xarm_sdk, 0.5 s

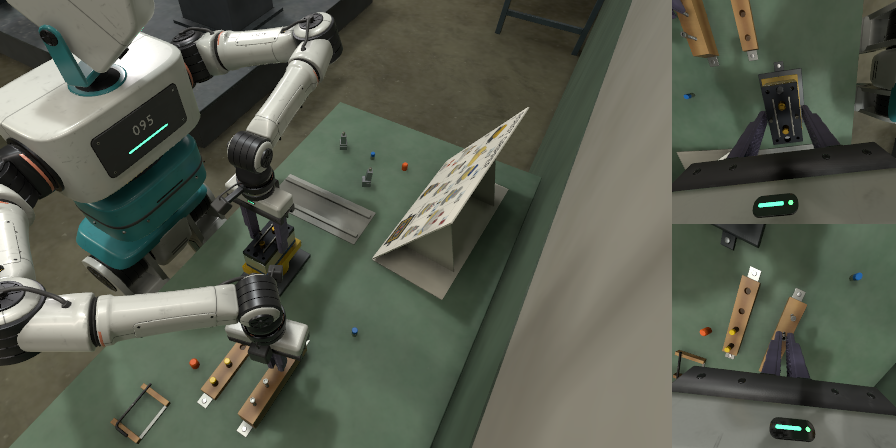R 546 -170 77, 0 0 -100, 97 26 0, 9. L 385 30 126, 0 0 -100, -100 -1 0, 65. Base. Camera 781 -351 882, -31 52 -80, 86 52 1
right.set_servo_cartesian([546.4, -169.6, 76.7, 179.8, -0.1, 104.9])
right.set_gripper_position(59)
left.set_servo_cartesian([384.9, 30.3, 125.5, -180.0, 0.0, -89.3])
left.set_gripper_position(429)
base.move(0.0, 0.0, 0.0)

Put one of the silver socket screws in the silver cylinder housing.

right.set_servo_cartesian([538.1, -159.5, 138.1, 179.7, -0.2, 105.9])
right.set_gripper_position(0)
left.set_servo_cartesian([378.2, 86.3, 181.3, -180.0, 0.0, -89.3])
base.move(-0.2, 0.0, 0.0)
